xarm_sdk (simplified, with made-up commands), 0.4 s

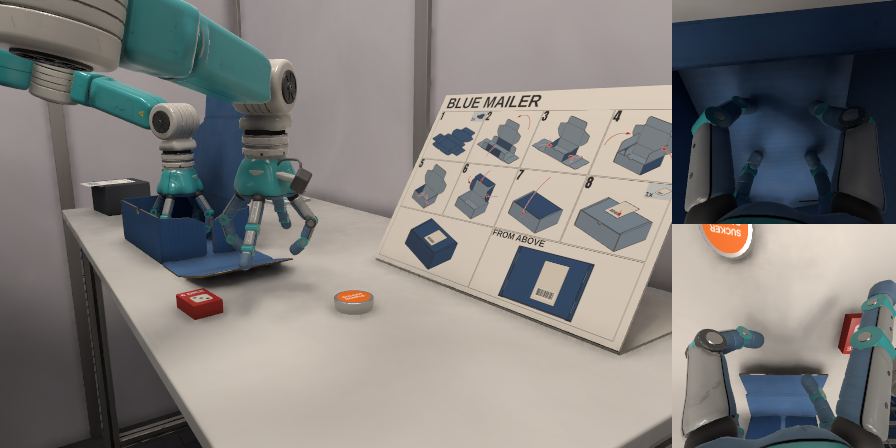R 528 -285 61, 0 4 -100, -76 65 3, 59, tips 0 -36 116, 96 0 108, 0 37 117, -96 0 109. L 514 91 15, 0 0 -100, 71 70 0, 75, tips 0 44 123, 46 0 123, 0 -45 123, -45 0 123. Base. Camera 247 -930 244, 50 84 -21, 85 -52 -2
right.set_servo_cartesian([528.3, -285.1, 60.9, 178.5, 2.0, -130.7])
right.set_gripper_position(399)
right.move_thumb(0.0, -35.9, 116.4)
right.move_index(96.4, 0.0, 108.4)
right.move_middle(0.0, 36.8, 117.0)
right.move_ring(-95.8, 0.0, 108.9)
left.set_servo_cartesian([514.0, 91.2, 15.2, 179.8, 0.0, 134.5])
left.set_gripper_position(508)
left.move_thumb(0.0, 43.7, 122.8)
left.move_index(45.6, 0.0, 123.1)
left.move_middle(0.0, -45.0, 123.0)
left.move_ring(-44.8, 0.0, 123.1)
base.move(0.0, 0.0, 0.0)

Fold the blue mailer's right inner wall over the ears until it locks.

right.set_servo_cartesian([529.5, -284.7, 59.9, 178.4, 2.0, -130.8])
right.set_gripper_position(838)
right.move_thumb(0.0, -70.1, 124.2)
right.move_index(73.3, 0.0, 122.8)
right.move_middle(0.0, 70.0, 124.1)
right.move_ring(-73.3, 0.0, 123.0)
left.set_servo_cartesian([512.2, 92.1, 4.9, 179.2, -0.5, 134.7])
left.set_gripper_position(564)
left.move_thumb(0.0, 43.9, 122.8)
left.move_index(39.6, 0.0, 123.1)
left.move_middle(0.0, -52.5, 124.0)
left.move_ring(-40.8, 0.0, 123.2)
base.move(-0.1, 0.0, 0.0)
